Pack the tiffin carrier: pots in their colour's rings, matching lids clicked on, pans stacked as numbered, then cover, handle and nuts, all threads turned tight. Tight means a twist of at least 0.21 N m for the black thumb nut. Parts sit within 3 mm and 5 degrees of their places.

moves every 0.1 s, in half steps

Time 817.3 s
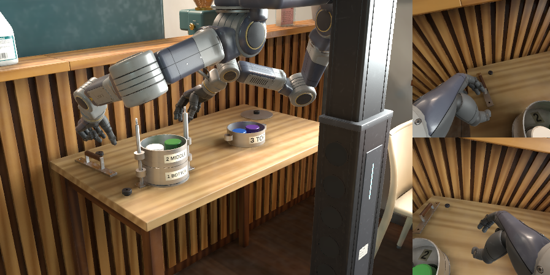C520 R478611598459588477451500587044t515517624i524577626m506576625r490540566l478539559e580593616 L423611552531588535576500435044t515483624i524424625m506423625r490460566l478461559e467545453

R504500500
hold
hold
hold
B494500500
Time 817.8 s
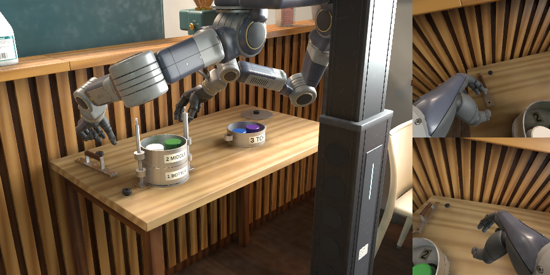C520 R478611598459588477450500587044t515517624i524577626m506576625r490540566l478539559e581593615 L423611552531588535576500435044t515483624i524424625m506423625r490460566l478461559e467545453

B480501500
B464503500
B456504500
B456503501
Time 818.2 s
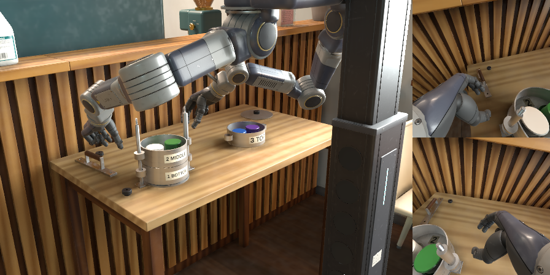C520 R484611590460588476450501587044t515517624i524577626m506576625r490540566l478539559e589593605 L429612545531588535576499435044t515483624i524424625m506423625r490460566l478461559e476545442

B466502501
L496504512500500500500 B483501500
R493506516 L493506516
hold
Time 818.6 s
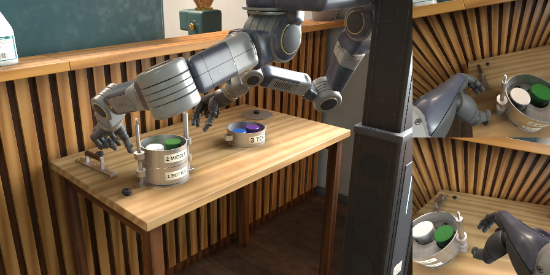C520 R493610579459588477450500587044t515517624i524577626m506576625r490540566l478539559e595593598 L438611534530588536576501435044t515483624i524424625m506423625r490460566l478461559e481545435

hold
hold
hold
hold
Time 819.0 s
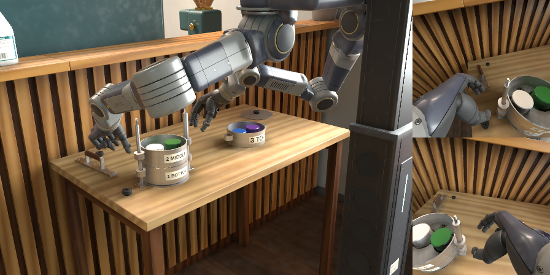C520 R492611580459588477450500587044t515517624i524577626m506576625r490540566l478539559e594593598 L437611535531588536576500435044t515483624i524424625m506423625r490460566l478461559e481545436

hold
hold
hold
R494508491 L514506507
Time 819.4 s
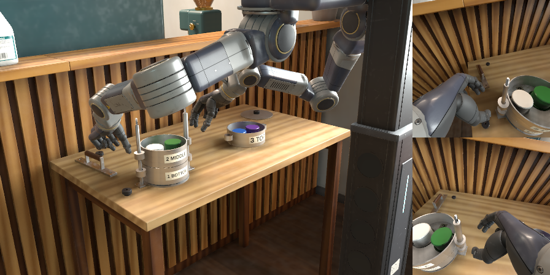C520 R492611580459588476450500587044t515517624i524577626m506576625r490540566l478539559e594593598 L437611535531588536576500435044t515483624i524424625m506423625r490460566l478461559e481545436

R486516482 L525514514
R478522477 L532520521
R475524476 L534522525
R476524479 L531522522e484492515
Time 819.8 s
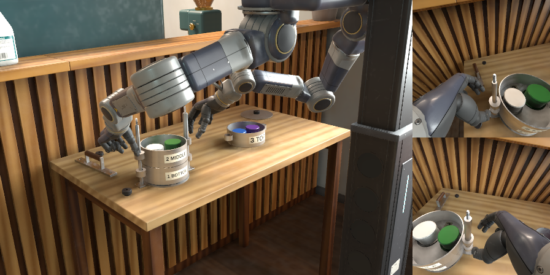C520 R487616576460588476450500587044t515517624i524577626m506576625r490540566l478539559e590593596 L442616539531588536576500435044t515483624i524424625m506423625r490460566l478461559e480545437

R480520482 L527520519
R485516484 L522516517
R488514486 L521514513
L514506507
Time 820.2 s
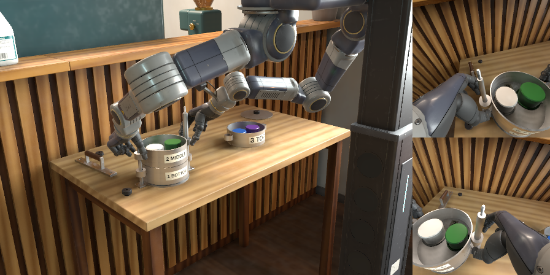C520 R482620572459588477450500587044t515517624i524577626m506576625r490540566l478539559e586592595 L447620543531588536576500435044t515483624i524424625m506423625r490460566l478461559e477544440

hold
R502498499 L502498499
hold
Rt500504500i500495499m500496500 Lt500495500i500504500m500504500
Rt500512500i500487499m500488500 Lt500488500i500511500m500512500
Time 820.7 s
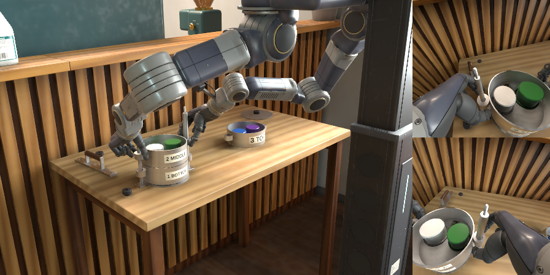C520 R482620572459588477450500587040t515519624i524574625m506574625r490540566l478539559e586592595 L447620543531588536576500435039t515480624i524426625m506426625r490460566l478461559e477544440

L503498501t500488500i500511500m500512500
Rt500502500i500499500m500499500 Lt500496500i500501500m500501500
Rt501515496i499495498m500495497r500500498l501500499 Lt501486496i499504499m500504498r500500498l501500499
Rt503530489i498487496m499487494r500500497l501500497 Lt503470488i498512496m500511494r500500497l501500497
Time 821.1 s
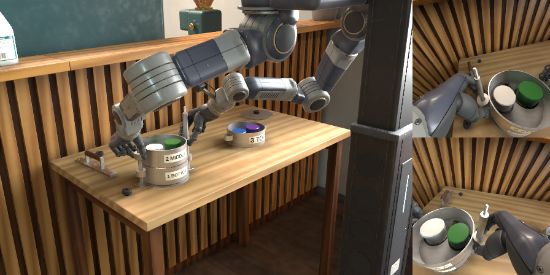C520 R482620572459588477450500587024t515528624i524567625m506567624r490540565l479539559e586592595 L447620543531588536576500435024t515472624i523433625m506433625r490460565l479461559e477544440

Rt505538482i497481493m499482492 Lt505461482i498518494m499517492r500500497
Rt505536483i497481493r500500497l501500497 Lt505464483r500500497l501500497
R503498503t505537483i497478493m499481492r500500497 Lt505462482i498520493m499519492r500500497
R507498506l500500498 L504496505500498500500r500500497l501499498
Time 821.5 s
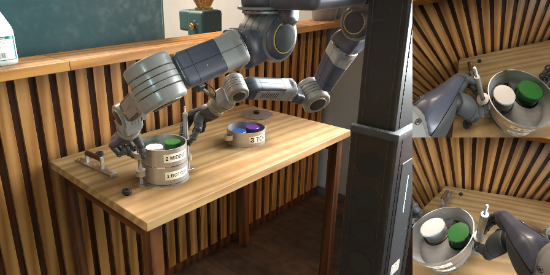C520 R482620572459588477450500587022t515530623i523567625m506566624r490540562l479539556e586592595 L447620543531588536576500435021t515470623i524433625m505434624r490460562l479461555e477544440

R511498511t505535484i498479493m500482493r500500497l500500498 L510496509t505465484i498519493m500517493r500500497l500500498
R518500518t504533486i498482494m500485494l500500498e516502508 L521496515t505467486i498517494m500516494l500500498
R525500524500498500500t503529488i499484495m500487495r500501497l500501498 L528498521500498500500t504470488i498516495m500515495r500499497l500500498
R528498527t502526490i498486495m500489495l500501498 L531498524t504472489i497515496m500514495e492506512
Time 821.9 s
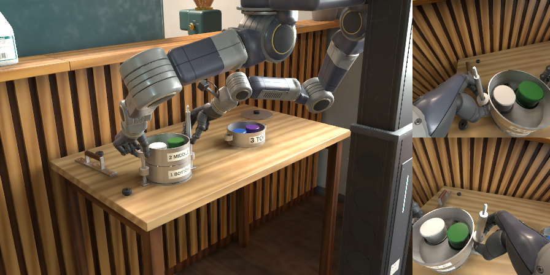C520 R484620575459588476449500586022t515529624i524566625m506565624r490540559l479540553e590593596 L450620546530588536577500436022t514471624i524433625m506434624r490460559l479461553e475542442

R528500527500498500500t502523492i498487496m500490496 L533498523500498500500t504473490i497514496m500513495l500499499e500522506
R528500525t501522493m500491497r499501498l500501499 L533498523500498500500t504475491m500512495r499499499e507536501
R526498526500498500500t501521493i499488497l500501499 L531498524500498500500t504476492i498513496m500512496l500499499e510542503
R526498526t501521493m500492497r500501499 L531498524500498500500t503477492i499513496m500511496r500499499l500499499e510542504
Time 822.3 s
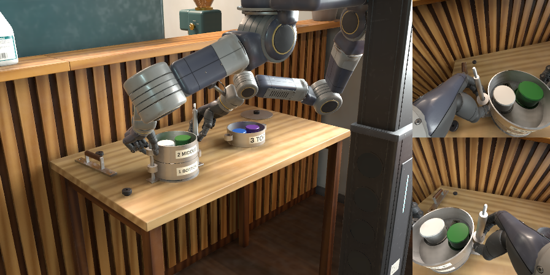C520 R490620581460588475448500585023t515528624i524566625m506565625r490542556l478541551e597595596 L456620551529589536578500437022t514471624i523433625m506434625r490458557l478459551e476549443

R526500526500498500500r500502499 L531498524500498500500r500499499e509540507
R528500525500496500500t501520493 L529498523502498499500l500499500
R525498524 L528498521502498499500
R518498518t501521493 L524498516500498500500
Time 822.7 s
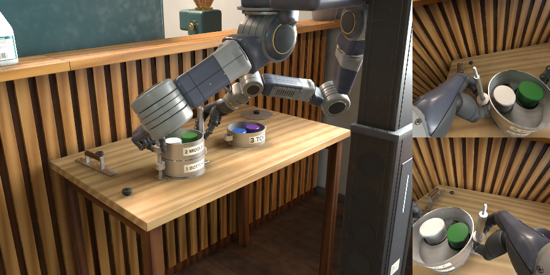C520 R495620586460588475447500585023t516528624i525566625m506565624r490543556l478541551e603596596 L461620555529588537579500439022t514471624i524433625m506434625r490458556l478458551e478558444

R513498512 L518498512
R509498507t501523492i497488496m500491497
hold
hold
hold
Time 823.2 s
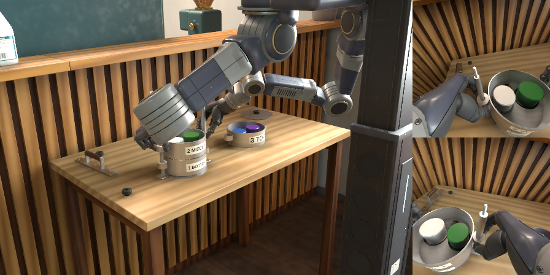C520 R496620587460588475447500585023t515528624i523566625m506565625r490543556l478541551e605596595 L463620557529588537579500439022t514471624i524433625m506434625r490458556l478458551e479560445

Rt500512497i499494498m500495498 Lt502488497i499507498m500506498
Rt501500500i501500500m500499500 Lt499500500i500501500m500501500
Rt500499500i500501500m500501500 Lt500501500i500498500m500498500
Rt500498500i500503500m500503500 Lt500502500i500497500m500497500
Rt500497500i499504500m500504500 Lt500503500i500496500m500496500
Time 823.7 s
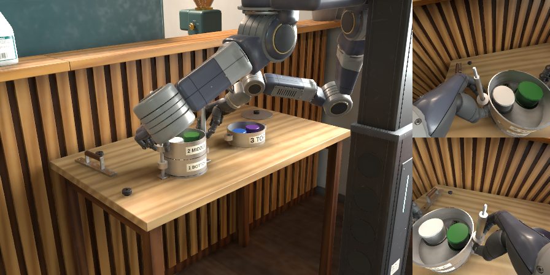C520 R496620587460588475447500585028t515525624i524569625m506567625r490543556l478541551e605596595 L463620557529588537579500439028t514474624i524431625m506431625r490458556l478458551e479560445

Rt500492500i500508500m500508500r500499502l500499501 Lt500509500i500493500m500492500r500501502l500501501
R502500499t500492500m500508500r500496503l501497503 Lt501509500m500492500r500503503l500500503
R502500499r500499505l501498505 Lt501506500m500496500r500501506l500501504
Rr500499503 Lr500501504l501503504
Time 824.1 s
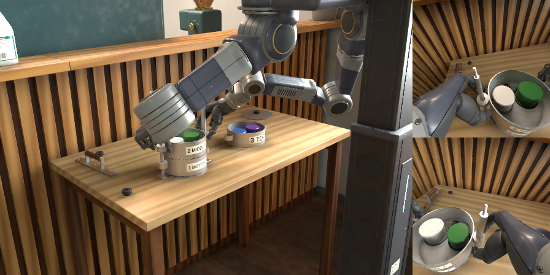C520 R496620587460588475447500585043t515518624i524576625m506575625r490540559l479539554e605596595 L463620557529588537579500439043t515482624i524425625m506424625r490460560l478459554e479560445

Rr500501505l500500502 Lr500500503l501502505
R508494503l500500502 L496492495r500500502
R517484510r500501503 L488480487r500500502
R526472517r500500502l500500502e518494512 L478468479r500500502l500500502
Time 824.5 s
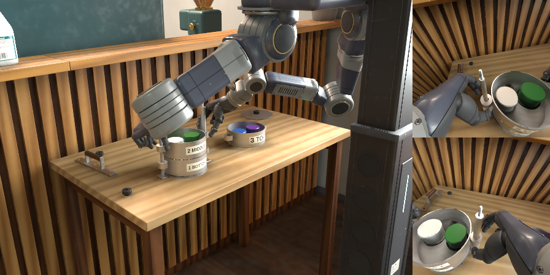C520 R498618589460588475447500585044t515517624i524576625m506576625r490542564l478539557e606597595 L461618555529588537579500439043t515483624i524424625m506424625r490460564l479461559e479557444

R534466525 L472458473r500500502
R541470537l501500502 L474440478r500500502
R549482547r500499501 L485418489e487424490
R561496559 L504404505e486428502
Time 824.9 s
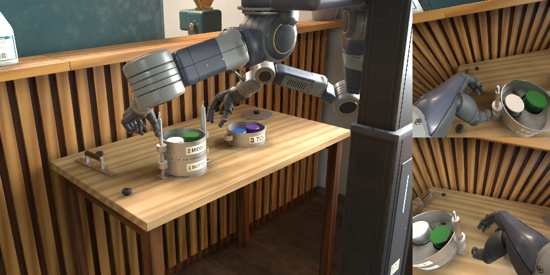C520 R507613598460588475447500585044t515517624i524576625m506576625r490541565l479539559e614596596 L455603551528588537579500439043t515483624i524424625m506424625r490460566l478461560e476543440

R571510575500502500500e574498485 L528398527e482442514
R579518582500504500500e578492485 L552410552e469464536
R580520584500504500500e577486488 L569438573500502500500e457488563
R580520584500504500500e573478494 L579468587500504500500e449510586
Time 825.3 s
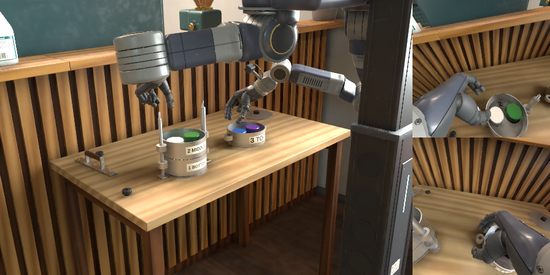C520 R524617616459588476449500586044t515517624i524576625m506576625r490540566l479539559e631595593 L467586564529589537579500438043t515483624i524424625m506424625r490460566l478461560e470534448

R580520584499504498500e569472500 L583488592500504500500e450524605
R578520585499504498500e562468503 L585496593e455528618
R577520583500504500500e558466504 L585498593502502499500e465526626
R578518581e552464507 L584498591502504499500e478522632
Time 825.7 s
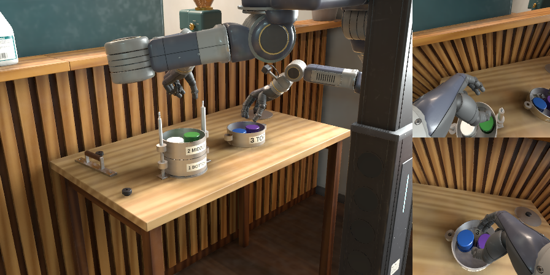C520 R538621632459588477451500587044t515517624i524576625m506576625r490540566l479539559e646588593 L483586582530588536577500437043t515483624i524424625m506424625r490460566l478461560e460539473

R575518578500504500500e545464510 L586498590e491518637
R561514564 L584500591500502500500e505516639
R541510544 L584504591500504500500e519510637
R524504523502502499500 L580520586e528514622
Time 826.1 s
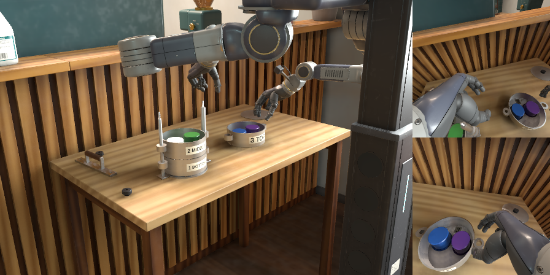C520 R551624646459588477452500588044t515517624i524576625m506576625r490540566l479539559e653581595 L502586603531589535576499435043t515483624i524424625m506424625r490460566l478461560e460542503

R509500507 L575546578502504499500e539530605
L562574561e541546578
L543598543e538556551
L526612526e535562529
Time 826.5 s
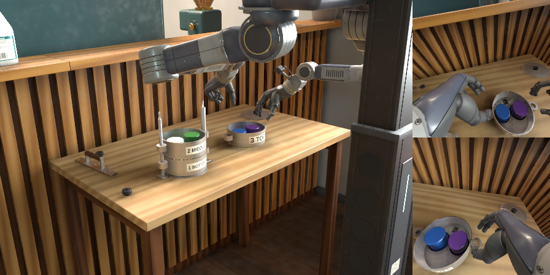C520 R553625648459588478453500588044t515517624i524576625m506576625r490540566l479539559e654581594 L516605619532588535575499433043t515483624i524424625m506424625r490460566l478461560e469551521

L514616514e531564511
L508600503e528556504
L501570497501500502500e518538497
L500540496e510520498
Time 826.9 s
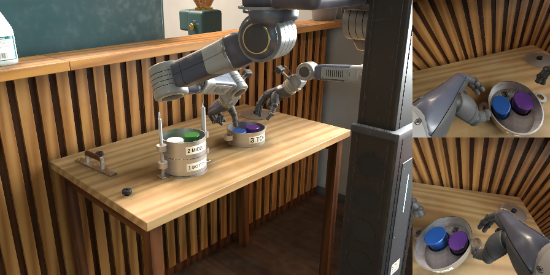C520 R553624648459588478453500588044t515517624i524576625m506576625r490540566l479539559e654581594 L517622620531588535575500433043t515483624i524424625m506424625r490460566l478461560e474562523

Le504508498
hold
hold
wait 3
R498498494 L498498496
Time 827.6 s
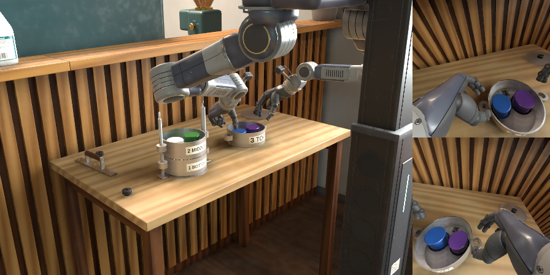C520 R553625648459588478453500588044t515517624i524576625m506576625r490540566l479539559e654581594 L517625620531588535575500433043t515483624i524424625m506424625r490460566l478461560e475563523

hold
hold
hold
R498514496 L498514496
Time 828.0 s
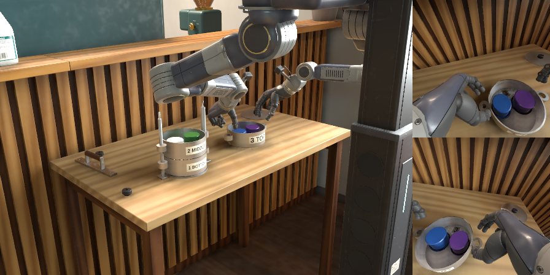C520 R552625647459588478453500588044t515517624i524576625m506576625r490540566l479539559e654581594 L517625620531588535575500433043t515483624i524424625m506424625r490460566l478461560e475563522

R498528496 L498528496502502499500
R498536496 L498536496
R498538496500500500500 L498540496500500500500
R498536496 L500538496e510514503
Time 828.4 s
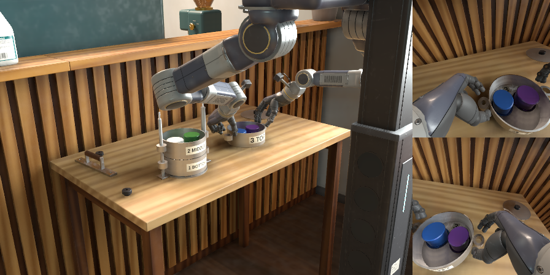C520 R552632647459588478453500588044t515517624i524576625m506576625r490540566l479539559e652584592 L517632620532588535574500433043t515483624i524424625m506424625r490460566l478461560e477568521

R501530497 L500530496
R501516497 L499516498
hold
hold
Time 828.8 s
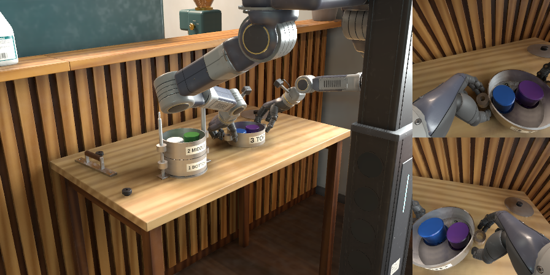C520 R552636647459588478453500588044t515517624i524576625m506576625r490540566l479539559e651585592 L517637619531588535574500433043t515483624i524424625m506424625r490460566l478461560e478569521

L498498496
Rt500504500i500496500m500497500 Lt500496500i500504500m500503500
Rt500512500i500488500m500489500 Lt500488500i500512500m500511500
Ri500488500m500489500 Li500512500m500511500
Rt500501500i500499500m500499500 Lt500497500i499502500m500501500
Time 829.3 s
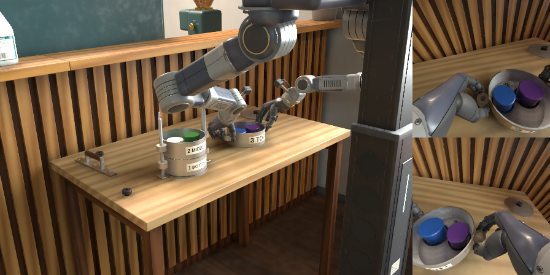C520 R552636647459588478453500588027t515525624i524566626m506567625r490540566l479539559e651585592 L517637619531588535574500433026t515475625i524434626m506433625r490460566l478461560e478569521

Rt501511497i499496498m500497498r500500499l500500499 Lt501484496i499506498m500505498r500500498l501500498
Rt503527491i498488496m499489496r500500497l500500498 Lt503469488i498514495m500512494r500500497l501500497
Rt505541482i497479493m499480492l500500497 Lt505461482i498520493m500518492r500500497
Ri497479492r500500497 Lt505464483r500500497l501500497
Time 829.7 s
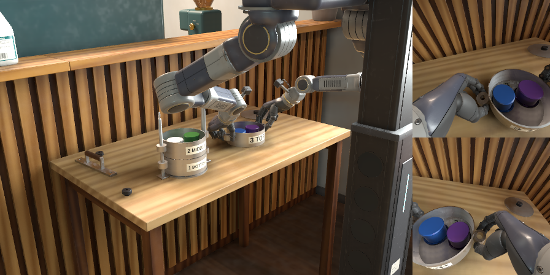C520 R552636647459588478453500588022t515529624i523566625m506566624r490540563l479539557e651585592 L517637619531588535574500433022t515470623i525433625m507434624r490460563l479461557e478569521

Ri497478492r500500497l501501497 Lt505463482i496523491m499519492r500500497
Rr500500497 Lt504465484i496522492m498518493r500500497l501500498
R499496498t504535484i498480493m500484493r500500497l501501498 L501494497t504468486i496520493m499517494r500500497l500500498
R499480498t504532486i498481494m500485494r500500497l500500498 L501480497t504472489i497518494m500514495l500500498
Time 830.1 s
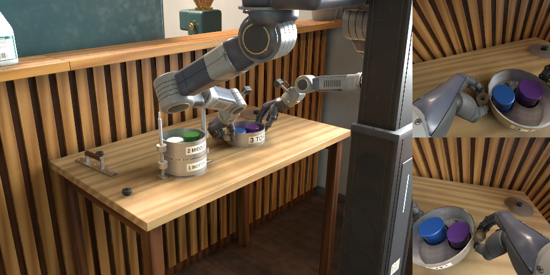C520 R552636647459588478453500588022t515529624i523566625m506566624r490540560l479540554e651585592 L517636619531588535574500433022t515471624i524433625m506434624r490460559l479461554e478569521

R501458497t503530488i499483495m499486495l500500498 L499458498t503480493i498513496m500510496r500499497l500500498
R498424496t503528489i498484495m499487495r500501498l500500498e512478519 L498422496t503481494m499510497l500499498e477460503
R498394494t503526490l500501498e515468531 L498394494t503479493e470442506
R495378493t503524492i498486496m500488496r499501499e511464537 L493380492t503477492i498514496m500511496r499499499l500499499e468436502
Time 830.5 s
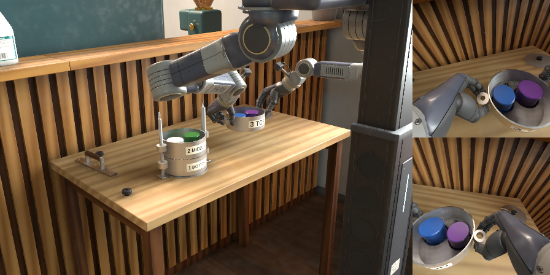C520 R552618647459588478453500588023t515529624i523566625m506566624r491541557l479540552e654581595 L516618619531588535574500433022t515472624i524434625m505434625r490459557l479460552e473562522

R490376491t503523492m500489496r499501499l500501499e505460543 L489376489i498513496m500510496l500499499e471434497
R484378487t502522492m500490496e498456553 L481376486r500498499e471432492
R477380481t502521493i498488496r500501499l500501500e489452558 L475380482l500499499e472432483
R466384475500498500500m500491496r500501499e476448564 L465386473e470436469
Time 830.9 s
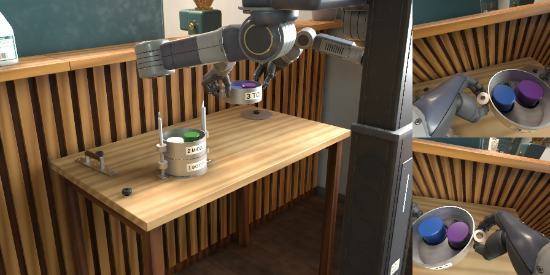C520 R547592644459588478453500588023t515528624i524566625m506566625r490542556l478542551e653571606 L512592616531588535574500433022t515472624i524434625m506434625r490458556l478459551e467547520

R450394467t502520494m500491497e461446570 L450394462500498500500e470440452
R429422453501496502500t502521493e442456569 L431422446500496500500e469456429
R413450440t502522492e422468564 L413450436502496499500e470474404
R404474433500496500500e409480557 L404476429501496497500e475490391
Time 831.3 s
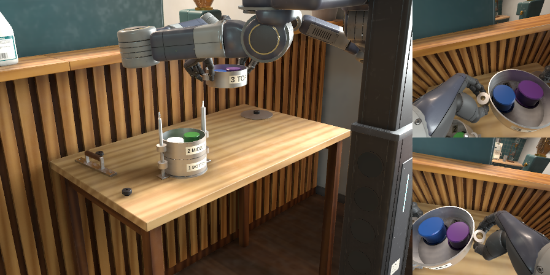C520 R531577633459588477451500587023t515528624i523566625m506566625r490543556l478542551e641561620 L496577605531588536576500435022t515472624i524434625m506434625r490457556l478459551e460537504

R399490431t502524492i499486496m500489496e396486547 L401492426499496498500e484498388
R399498431500496500500t502526491e390488536 L401498426500496500500e495502387
R400498430i498485495m499488495e388488526 L402498428e504500393
R404498433501496502500t502525491m499489495e388488516 L404500429500496500500e512500402
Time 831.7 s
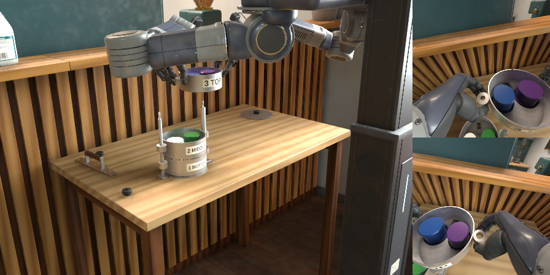C520 R508577618460588476448500586023t515528624i524566625m506566625r490543556l478542551e617558629 L474577589530588536577500437022t515472624i524434625m506434625r490457556l478459551e459537479

R410498437t502524492i497486496m499489496e395488506 L412498432e515500416
R434498454e420490500 L434498449e513500443
R460498471498498501500e451494496 L459496469501498502500e509500468
R485498489e480498498 L483496485e504500488
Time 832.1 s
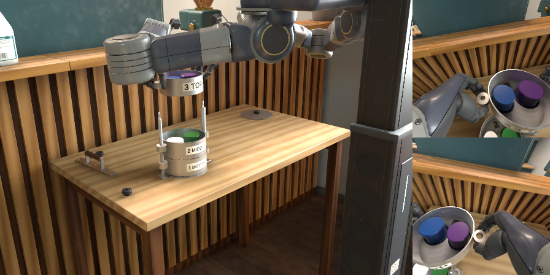C520 R495577609460588475447500585023t515528624i523566625m505565625r490543556l478542551e599556629 L461577579530588537578500438022t515472624i524434625m506434625r490457556l478458551e462537465

Rt502523492i499487496m500491496
hold
R504498500t502522493i499488496
R503498497t502521493i498488496m500492497 L502498495
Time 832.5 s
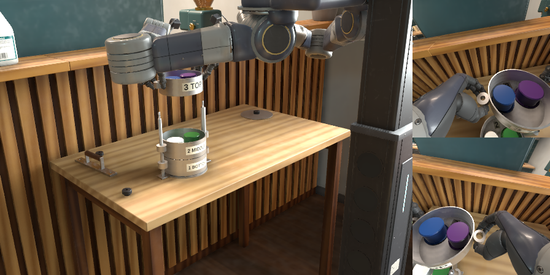C520 R494577609460588475447500585023t515528624i524566625m506565624r490543556l478542551e598556629 L461577579529588537578500438022t515472624i524434625m506434625r490457556l478459551e462537464

R504498483 L503498481
R505498465 L505498465500498500500
R509498442501498502500t502522493m500491497 L506498441
R509500427e471502492 L508500423e534502430
